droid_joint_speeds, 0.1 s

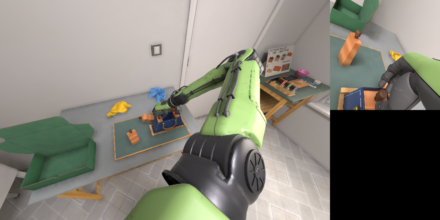R joints -46 101 107 4 79, 425 -375 163, 10 6 -99, 86 50 12, 24, tips 15 27 124, 25 66 125, 6 65 125, -10 42 58. Torso joints 787. Base. Head -49 49. Camera 101 -59 739, 44 -50 -75, -75 -66 0

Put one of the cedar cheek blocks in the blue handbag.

[0.06, -0.01, -0.37, 0.86, 0.15, 0.62, 0.000, 0.015, -0.005, 0.000, 0.000, 0.000, 0.000, 0.000, 0.000, 0.000, 0.003, 0.024, 0.003, 0.000, 0.000, 0.00, 0.00, 0.00]
